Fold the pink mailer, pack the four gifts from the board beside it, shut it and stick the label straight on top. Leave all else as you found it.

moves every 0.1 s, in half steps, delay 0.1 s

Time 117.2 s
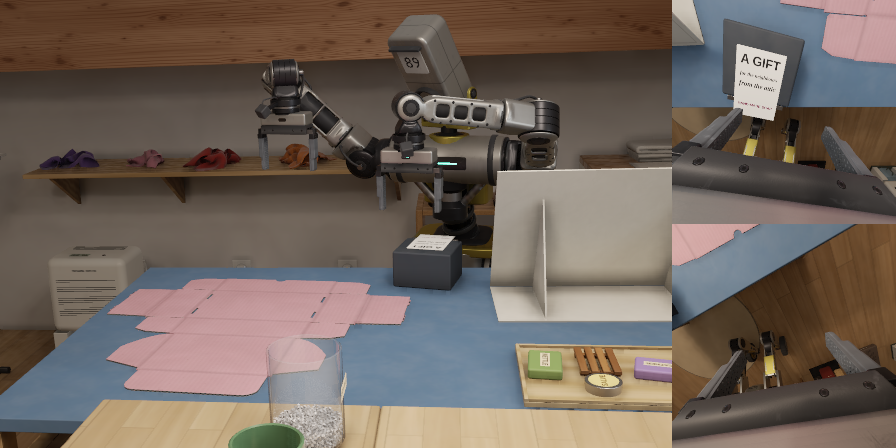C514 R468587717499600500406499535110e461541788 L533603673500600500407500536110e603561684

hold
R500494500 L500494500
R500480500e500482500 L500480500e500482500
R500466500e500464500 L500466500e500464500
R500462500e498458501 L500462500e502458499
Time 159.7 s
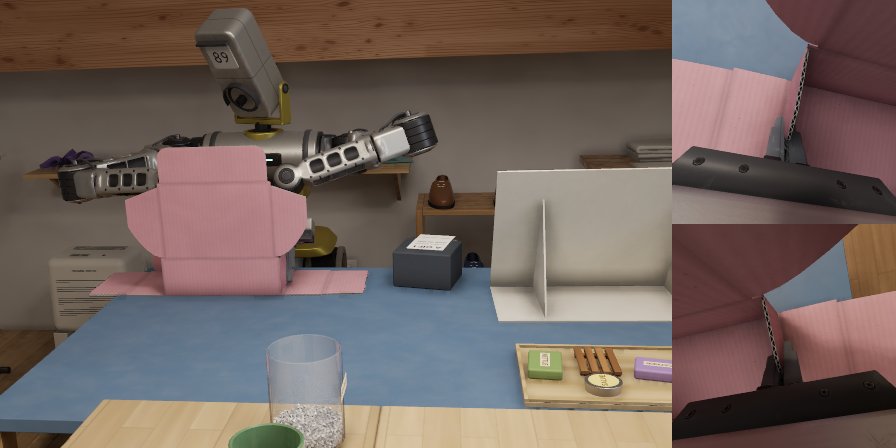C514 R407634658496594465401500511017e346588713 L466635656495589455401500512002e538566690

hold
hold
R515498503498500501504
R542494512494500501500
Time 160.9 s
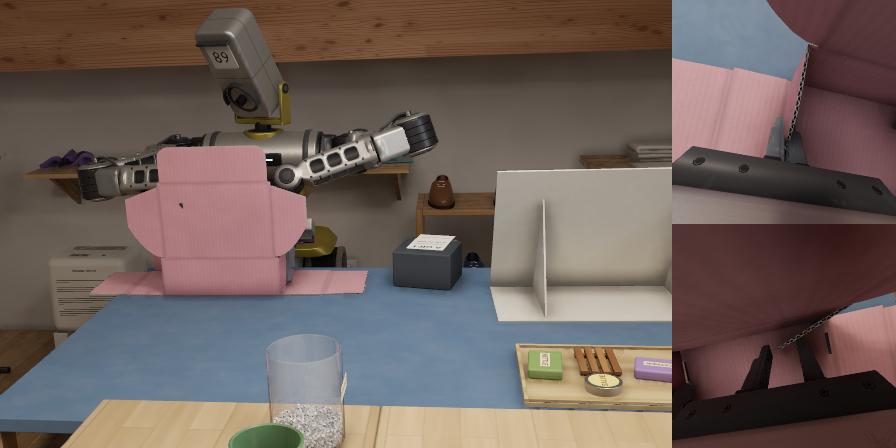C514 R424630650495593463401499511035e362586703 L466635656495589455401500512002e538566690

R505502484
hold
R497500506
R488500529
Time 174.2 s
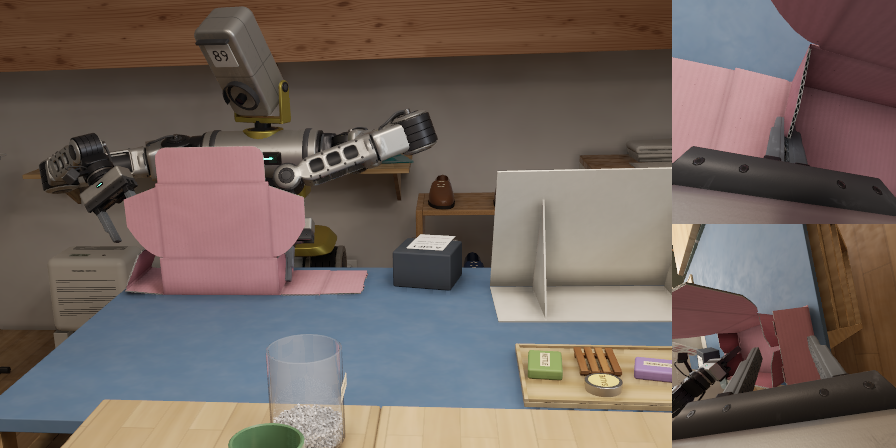C514 R383609668555569454425565508064e322591755 L466634656494589454401500513002e538564690

R494570492497500456500 L504512500502500512500
R506576490499500467500 L506508499504500521500
R508550494 L504508500504500516500
R510518497500500496500
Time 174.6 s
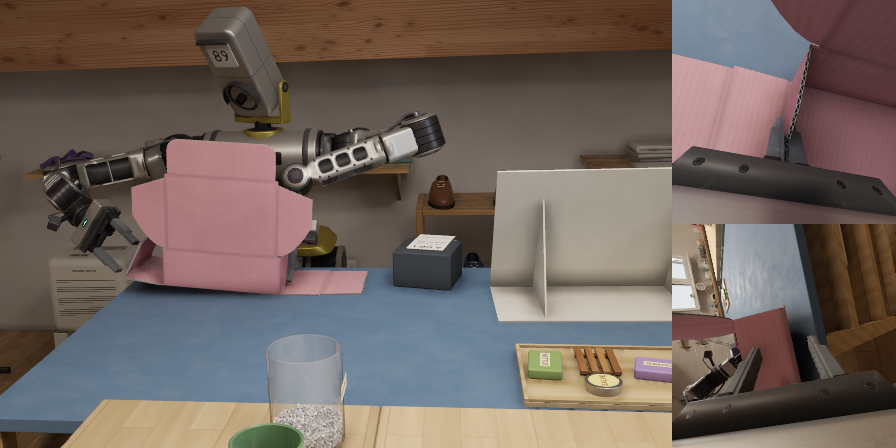C514 R383623667570553453443582507064e321596761 L466634656484588456401489513002e543567693

R529504496 L503508501
R551506494
R557504493
R551502494 L503510501501498497500
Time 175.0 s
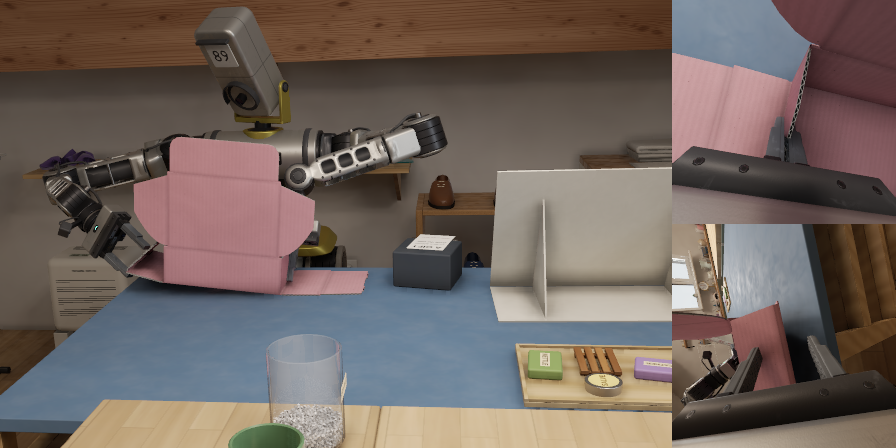C514 R392623666571553453443582507064e322598757 L466634656484588456401489513002e543567693

R532498497 L501512502500498487500
R514494497 L501514502498498479500
R506490499 L501514502499500485500
R511484499500500504500 L503514501
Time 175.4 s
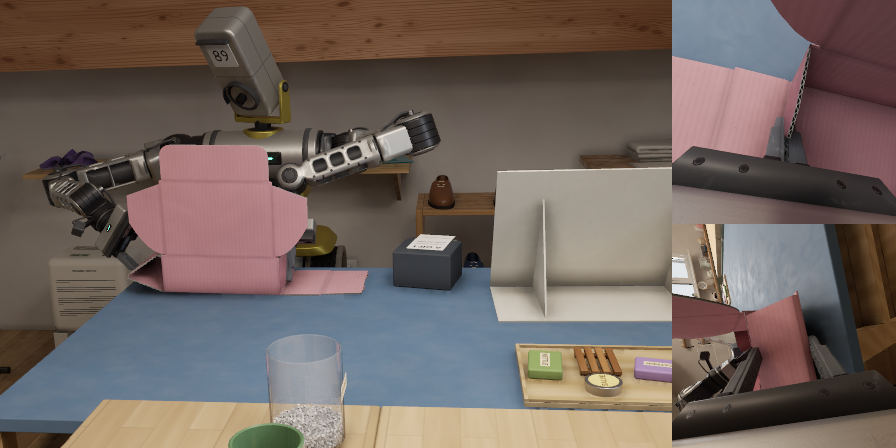C514 R396622665570553453443582507065e323599754 L466634656492589455401498513002e539565691

R523478497501502520500
R535480498500504534500
R541484497498506544500 L503516501
R540488495497508551500e525474422
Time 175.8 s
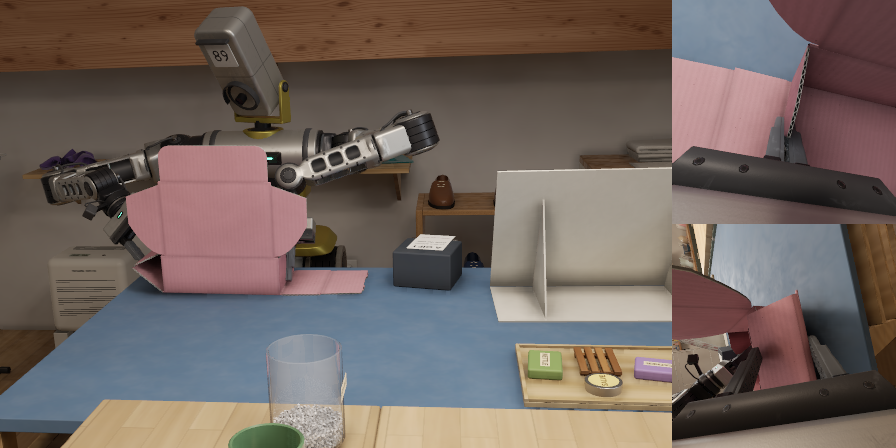C514 R402619665555567451426567509065e325596745 L466634656493589454401499513002e538565690

R540492495495508555500
R539496493496506556500
R537502494499504555500
R531504495503502548500
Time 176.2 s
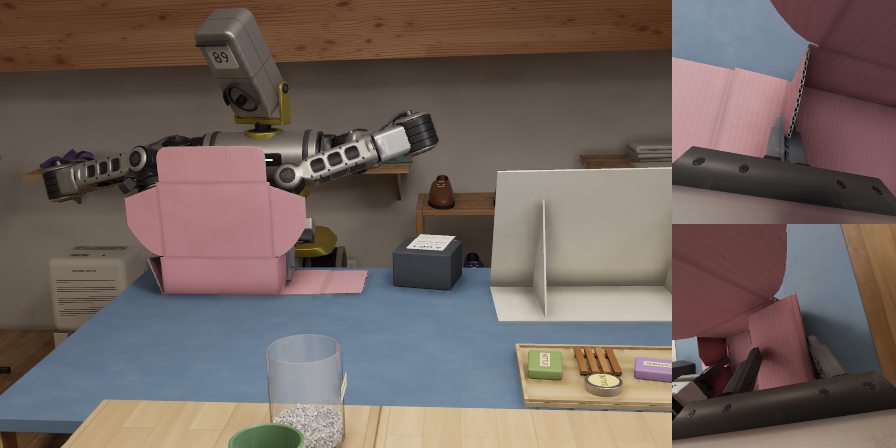C514 R410618664522582447406533512065e335590725 L466634656493589454401499513002e538565690

R518504495503500528500
hold
R499500498501500502500
R502500499
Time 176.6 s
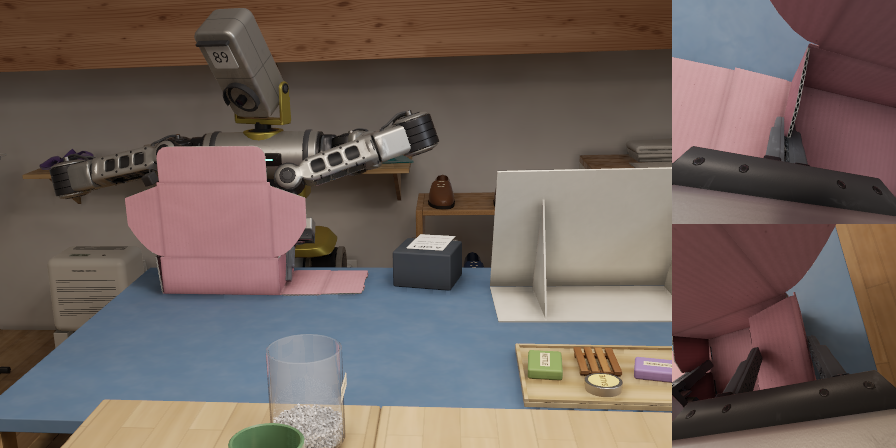C514 R412618663511585448403521512065e341587719 L466634656493589454401499513002e538565690

hold
hold
R502518499503500523500
R502534499506500542490
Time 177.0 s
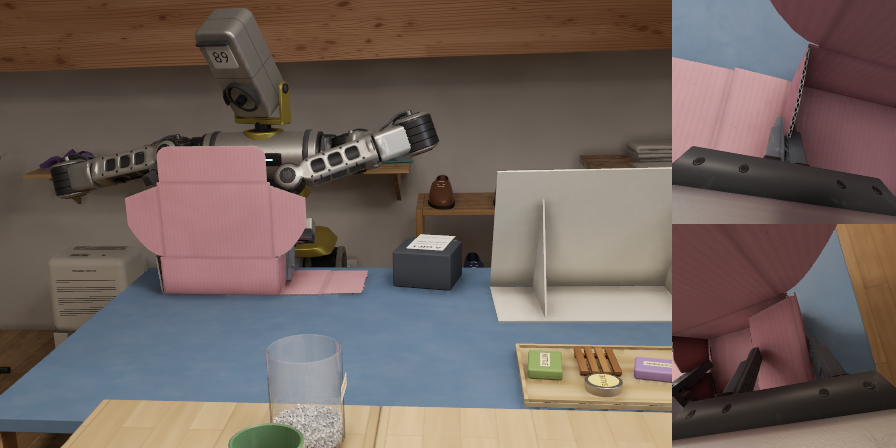C514 R412619663506585448402514512065e343586717 L466634656494589454401500513002e538565690

R497540499503500532500
R488542499502500512489
R480538501
R480532501502500499494
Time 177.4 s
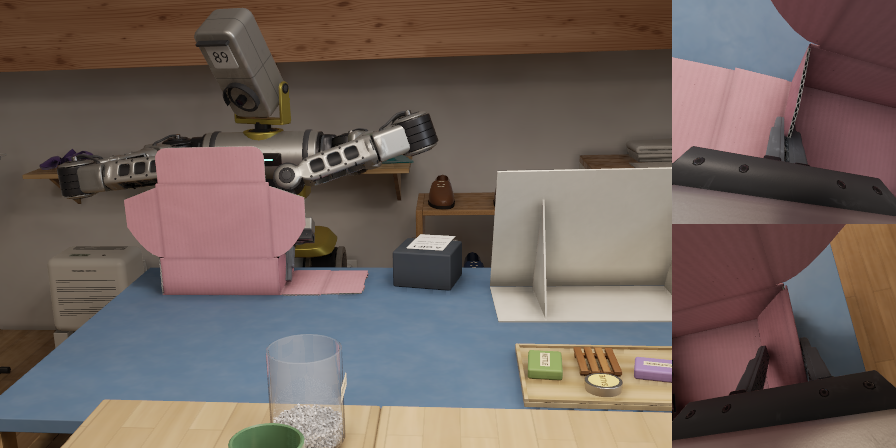C514 R410627663493586450401500512044e346587714 L466634656494589454401500513002e538565690

R487528500
R497526499500500500500
R500516500
R500506500500500500490
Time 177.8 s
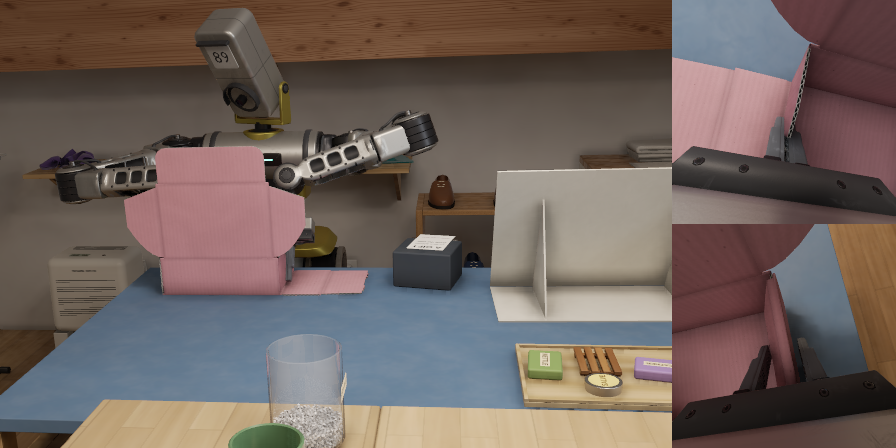C514 R409631664494586450401500512038e344590715 L466634656494589454401500513002e538565690

R496502500
R488500499501502502490
R486498498501502502490
R486500498500500504490
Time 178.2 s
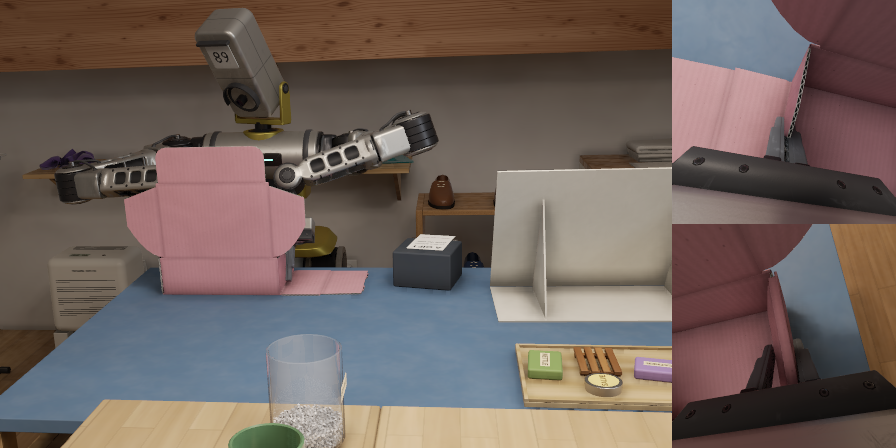C514 R409631664496586450401502512026e343590716 L466634656493589454401499513002e538565690

R487500498501500506490
R490500498501502506490
R493500499501502506490
R495500498501500506490
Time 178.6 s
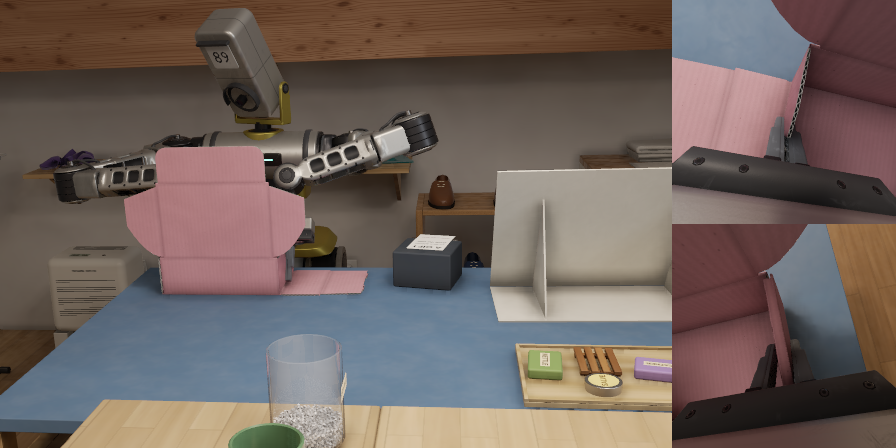C514 R408630664496586450401502513019e343590717 L466634656494589454401499513002e538565690

R495500498501500506491
R497500499500500504492
R497502499500500504492
R499502498500500504493
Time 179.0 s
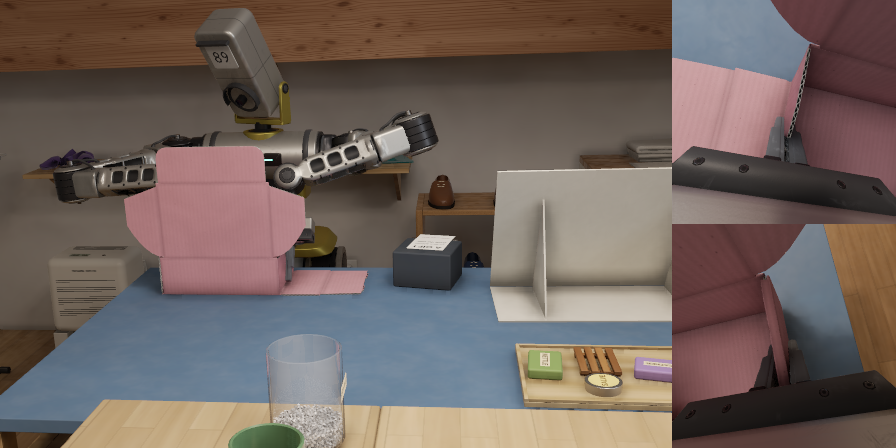C514 R407630664495586450401501512012e343589717 L466634656494589454401499513002e538565690

R499502498502500504518
hold
hold
hold
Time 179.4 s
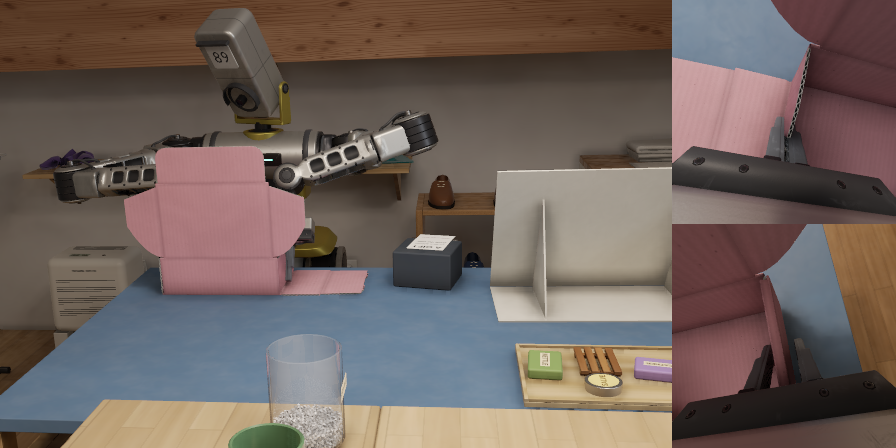C514 R407631664494586450401500512030e343589716 L466634656494589454401500513002e538565690

R502500499500500500508
R508504498
R512510496
R508510498
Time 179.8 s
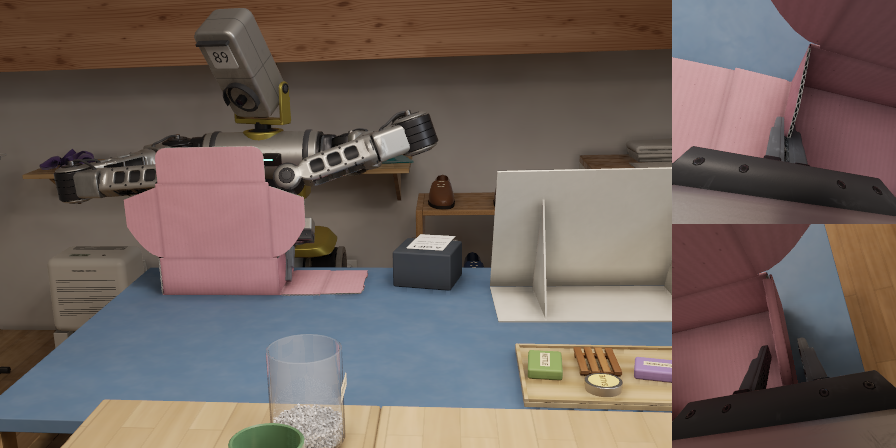C514 R408631664494586450401500512038e344589716 L466634656494589454401500513002e538565690

R504508498500500500490
R499504498
R495502498500502500484
R493500499
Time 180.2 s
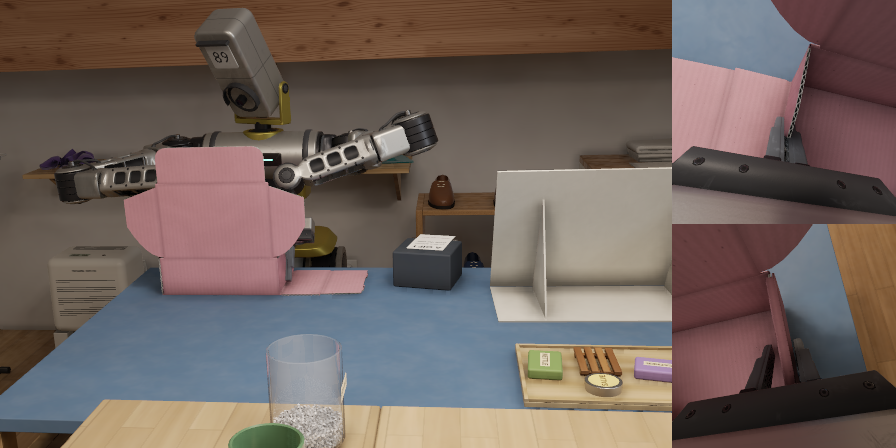C514 R407631664494587450401500513013e344589716 L466634656494589454401500513002e538565690

R500500500498498501487
R500500500
R504500498
R504498498
R504496498
